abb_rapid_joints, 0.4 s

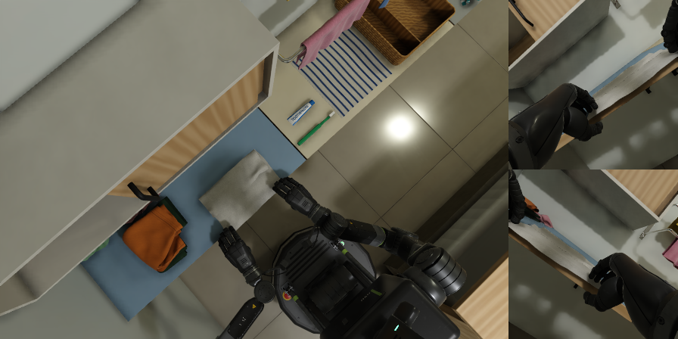R joints 6 13 -30 126 -27 -46 34, 490 -80 -1, 66 10 -74, 73 11 67, 28, tips 15 25 124, 21 68 125, 4 68 125, -13 68 122, -27 71 110. L joints 62 52 -95 129 -33 -73 99, 489 141 -2, 67 -8 -74, -73 9 -67, 28, tips 15 -26 124, 21 -69 125, 4 -69 126, -12 -68 122, -27 -69 110. Torso joints 186. Base. Camera 501 34 1179, 9 -8 -99, -67 -74 0
T_ROB_R: MoveAbsJ [6.4,12.9,-29.6,126.0,-27.2,-46.0,34.3], vmax, fine, tool0;
T_ROB_R: g_MoveTo 27.9;
T_ROB_R: Set_thumb [15.1,25.2,123.9];
T_ROB_R: Set_index [20.7,68.0,125.1];
T_ROB_R: Set_middle [3.9,68.1,125.0];
T_ROB_R: Set_ring [-12.9,68.1,121.7];
T_ROB_R: Set_little [-27.4,70.9,109.5];
T_ROB_L: MoveAbsJ [61.6,52.1,-95.1,128.5,-32.6,-73.0,98.7], vmax, fine, tool0;
T_ROB_L: g_MoveTo 27.7;
T_ROB_L: Set_thumb [15.0,-26.4,124.2];
T_ROB_L: Set_index [20.9,-68.6,125.4];
T_ROB_L: Set_middle [3.6,-69.5,125.6];
T_ROB_L: Set_ring [-12.3,-67.5,122.0];
T_ROB_L: Set_little [-27.1,-69.4,109.5];
Set_torso [185.9];
Set_base [0.0,0.0,0.0];

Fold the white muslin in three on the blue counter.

T_ROB_R: MoveAbsJ [7.6,12.7,-29.6,126.2,-26.3,-47.2,33.7], vmax, fine, tool0;
T_ROB_R: g_MoveTo 19.0;
T_ROB_R: Set_thumb [15.2,29.1,124.3];
T_ROB_R: Set_index [20.7,64.2,124.6];
T_ROB_R: Set_middle [4.0,63.9,125.0];
T_ROB_R: Set_ring [-12.8,61.2,121.7];
T_ROB_R: Set_little [-27.4,63.7,109.5];
T_ROB_L: MoveAbsJ [62.3,52.2,-94.5,128.7,-31.1,-72.7,98.1], vmax, fine, tool0;
T_ROB_L: g_MoveTo 14.2;
T_ROB_L: Set_thumb [15.9,-37.7,121.5];
T_ROB_L: Set_index [20.9,-61.8,123.6];
T_ROB_L: Set_middle [4.1,-64.8,123.9];
T_ROB_L: Set_ring [-12.3,-63.3,122.0];
T_ROB_L: Set_little [-27.1,-64.2,109.5];
